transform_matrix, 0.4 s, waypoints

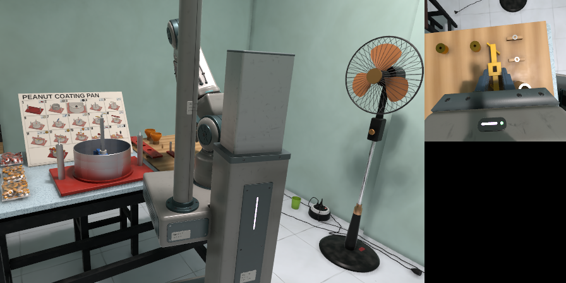R 480 -131 37, 11 -47 -87, -97 -23 0, 27. Base. Camera -785 360 489, 89 -36 -29, -35 -93 7
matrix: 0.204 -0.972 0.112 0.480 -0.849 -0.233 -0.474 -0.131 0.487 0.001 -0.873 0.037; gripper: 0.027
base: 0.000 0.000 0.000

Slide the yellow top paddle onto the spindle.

matrix: 0.203 -0.972 0.114 0.474 -0.850 -0.233 -0.473 -0.100 0.486 0.000 -0.874 0.093; gripper: 0.017
